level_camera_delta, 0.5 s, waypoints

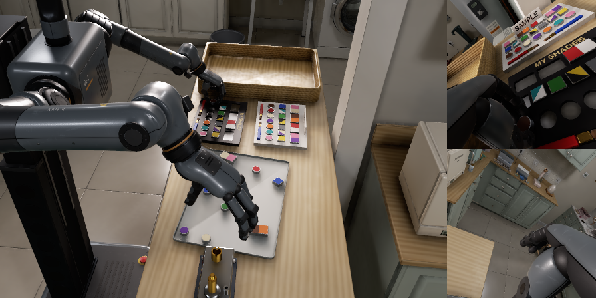R 6 582 540, 0 100 0, 91 0 -41, 96, tips 17 -13 122, 29 106 123, 6 107 125, -18 107 121. L -21 1002 1538, -1 100 -3, -100 -1 -5, 22, tips 17 -27 123, 25 -65 124, 6 -64 125, -13 -41 58. Base. Camera 1033, 1 63 77, 100 -2 0

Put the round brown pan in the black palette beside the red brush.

R500500500 L502502500504500500506t500504500i500496500m500497500r500501500 B500500500
